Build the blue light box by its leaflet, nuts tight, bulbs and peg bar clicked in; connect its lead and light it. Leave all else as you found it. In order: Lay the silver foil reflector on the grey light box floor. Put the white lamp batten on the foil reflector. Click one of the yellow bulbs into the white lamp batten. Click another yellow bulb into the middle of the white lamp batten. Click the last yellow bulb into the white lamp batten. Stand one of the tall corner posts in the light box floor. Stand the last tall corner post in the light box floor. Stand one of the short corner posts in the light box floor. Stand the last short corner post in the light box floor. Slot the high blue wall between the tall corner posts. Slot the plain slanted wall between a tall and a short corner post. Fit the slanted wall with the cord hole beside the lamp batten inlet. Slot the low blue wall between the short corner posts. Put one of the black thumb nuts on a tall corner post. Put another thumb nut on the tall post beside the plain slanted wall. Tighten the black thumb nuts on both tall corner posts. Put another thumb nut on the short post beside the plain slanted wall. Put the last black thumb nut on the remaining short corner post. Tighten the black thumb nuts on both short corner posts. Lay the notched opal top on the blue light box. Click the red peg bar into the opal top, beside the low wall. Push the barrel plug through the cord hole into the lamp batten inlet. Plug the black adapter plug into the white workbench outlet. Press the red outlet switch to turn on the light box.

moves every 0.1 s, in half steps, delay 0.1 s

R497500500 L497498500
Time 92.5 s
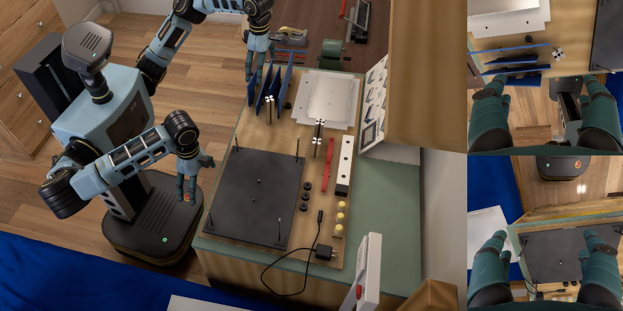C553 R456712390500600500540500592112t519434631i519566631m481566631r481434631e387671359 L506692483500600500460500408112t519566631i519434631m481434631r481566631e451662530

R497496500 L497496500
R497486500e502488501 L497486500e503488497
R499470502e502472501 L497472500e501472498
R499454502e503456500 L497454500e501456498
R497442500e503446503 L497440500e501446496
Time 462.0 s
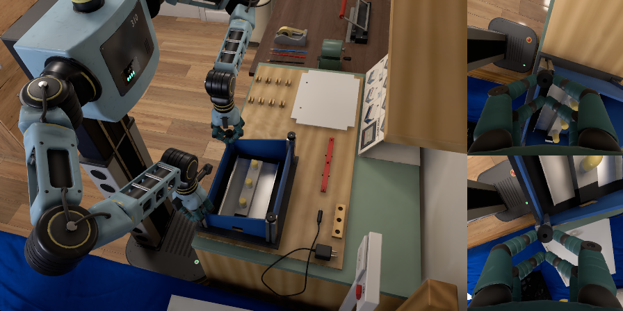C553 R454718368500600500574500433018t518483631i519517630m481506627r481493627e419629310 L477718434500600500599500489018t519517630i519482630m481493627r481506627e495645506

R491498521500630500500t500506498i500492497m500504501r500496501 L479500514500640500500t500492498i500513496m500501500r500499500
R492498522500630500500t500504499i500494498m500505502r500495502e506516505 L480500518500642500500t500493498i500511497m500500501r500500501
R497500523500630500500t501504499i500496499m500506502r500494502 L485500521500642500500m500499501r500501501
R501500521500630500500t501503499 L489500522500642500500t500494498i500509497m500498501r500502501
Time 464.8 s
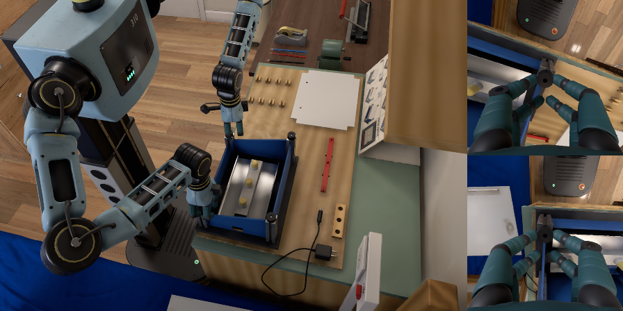C553 R462718370500600500523500597020t518482631i519518631m481515630r481484630e415645313 L482719439500600500496500600019t519517631i519483631m481492628r481508628e502620499

R499500504500486500500t500498500i500502500m500502500r500499500 L499500504500486500500t500503500i500497500m500493501r500507501
R501500506500472500500t500496500i500504500m500505500r500496500 L499500504500472500500t500505500i500496500m500492501r500508501
R500498510498442499500t500494499i500506499m500507500r500493500 L497498510500444500500t500505500i500496500m500493501r500507501
R499498517498406499500t500496500i500504500m500507501r500493501 L493498515500408500500t500503500m500493501r500507501
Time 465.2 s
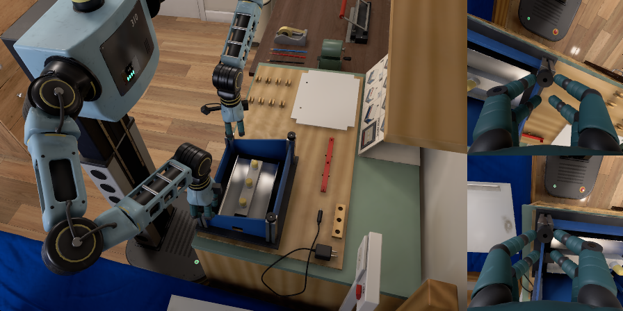C553 R462719371500600500513500599026t518479631i519521631m481517630r481483630e415645314 L482719439500600500486500599026t519521631i519479631m481486629r481514629e502621500

R495498522500376500500m500505501 L489498520500378500500i500498500m500493501r500507501
R491500524500360500500r500497501 L484500520500362500500t500501500m500494501r500506501
R485500521500354500500m500502500e521486499 L483500517500356500500i500499500m500496501r500504501
R482498519500352500500 L480500512500356500500m500497501r500503501
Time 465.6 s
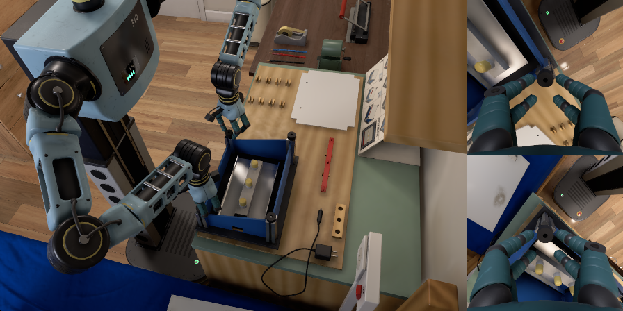C553 R462719374500600500447500585032t518476631i519524631m481523631r481477631e418644314 L481718442500600500427500569031t519524631i519477631m481478630r481522630e500625505

R480498515500352500500m500501500r500499500 L478500508500356500500e489532522
R478498511500352500500 L475500505500354500500
R476500504500354500500 L474500500500354500500
R474500500500352500500 L475500495500354500500
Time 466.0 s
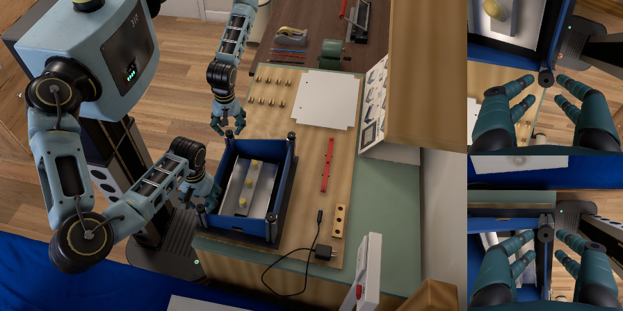C553 R459719376500600500401500517032t518476631i519524631m481524631r481476631e420642314 L477719443500600500400500493032t519524631i519476631m481476631r481524631e498631509

R475500495500352500500e499476492 L479500491501354498500
R478500489498352499500e499472492 L480500486501354498500
R480498486498352499500 L484498485500356497500
R483498483499352502500 L488498480498356499500
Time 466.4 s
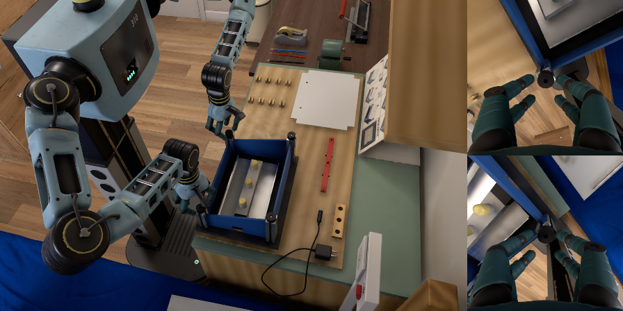C553 R455719375501600500422501437032t518476631i519524631m481524631r481476631e420638312 L474719441500600501439500421032t519524631i519476631m481476631r481524631e496638510

R487498481499352502500 L494500479498354499500
R492500478499354502500 L498500477500354500500e486538491
R498500477500354500500 L502500478500354500500e486536491
R502500478500352500500 L506500479500356500500e485536490
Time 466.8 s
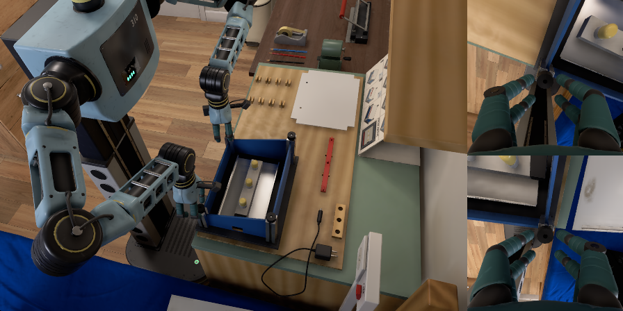C553 R453719372500600500496500400032t518476631i519524631m481524631r481476631e418634311 L473718438500600501517501402032t519524631i519476631m481476631r481524631e494645509

R506498479500352500500 L510500482500354497500e483538496
R512498482500352500500 L514500486500354497500e481536498
R515498484499352502500 L516500490501354498500e482532503
R519500490498352499500 L519500495500356500500
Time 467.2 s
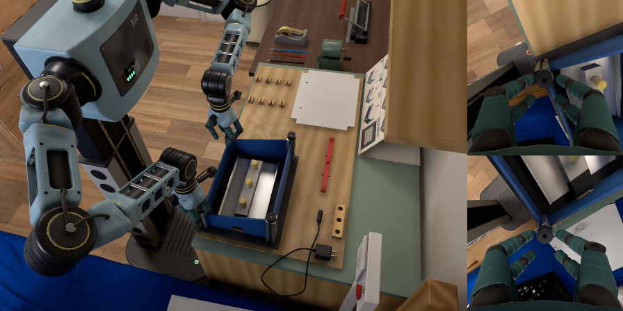C553 R455719368500600500579500439032t518476631i519524631m481524631r481476631e418629310 L476718434500600501590500456032t519524631i519476631m481476631r481524631e490652508

R521500494498352499500e526480506 L520500498498356499500
R521498499500352500500e532478508 L522500502498356499500
R522498502499352502500e538478510 L519500508498354499500
R521498509499352502500e542476511 L520500514500354500500
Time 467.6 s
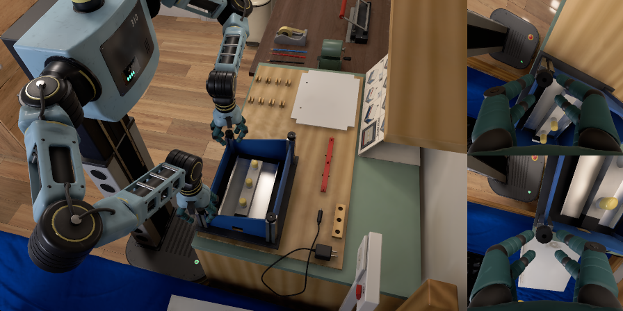C553 R458719367500600500600500508032t518476631i519524631m481524631r481476631e421627310 L479719434500600500596500527032t519524631i519476631m481476631r481524631e487656509

R516498508498378499500 L514500514500380500500
R509498508498422499500 L510500510501424498500
hold
R499500502
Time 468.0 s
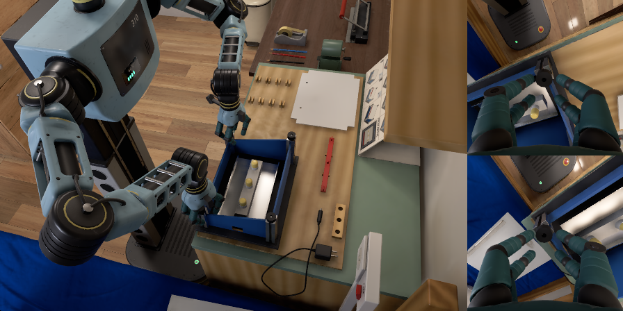C553 R461718368501600500575500566032t518476631i519524631m481524631r481476631e427624312 L482719436500600500563500578032t519524631i519476631m481476631r481524631e484660512

hold
hold
R497498500502502501500t500506500i500494500m500496500r500505500 L496498499500502500500t500495500i500505500m500504500r500496500
R497498500502508501500 L496498499499506502500
R496498499500522500500t500505500i500494500m500496500r500505500 L494498498499520502500t500495500i500505500m500504500r500496500
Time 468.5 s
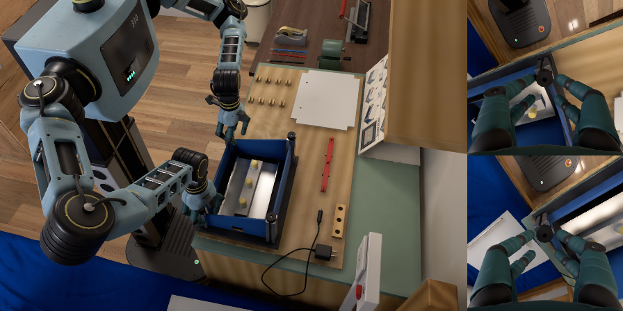C553 R461719368500600500574500568029t518477631i519523631m481523631r481477631e427624312 L482719436500600501561500579030t519523631i519477631m481477631r481523631e483660512

R493498496500540500500t500501500i500498500m500499500r500501500 L493500496500540500500t500497500i500504500m500504500r500496500
R487500497500576500500t500504498i500494498m500495499r500505498 L487500494498574499500t500497499i500505499m500504499r500496499
R481500495500610500500t500509496i500487495m500488496r500512495 L482500490498608499500t500493497i500511496m500511496r500489496
R477500497500634500500t500513495i500481492m500483493r500518493 L478498492500630500500t500488495i500518492m500516493r500484493
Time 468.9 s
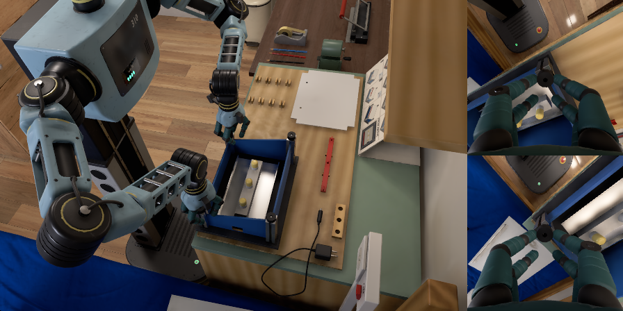C553 R460718367500600500586500551021t518481631i519518631m481519631r481482631e425624311 L481719435500600500575500566021t519519631i519482631m481482631r481518631e484660511

R474498500500642500500 L475498495500640500500m500515494r500485494
R475498505500646500500t500513495i500481492m500491496e478516495 L476498501500642500500t499487496i500518493e527466489
R477498509500646500500t500512496i500483493m500496499r500504499e484512497 L476498504500642500500
R479498514500648500500t500511497i500485494m500497500r500502500 L477498509500642500500m500505498r500495498
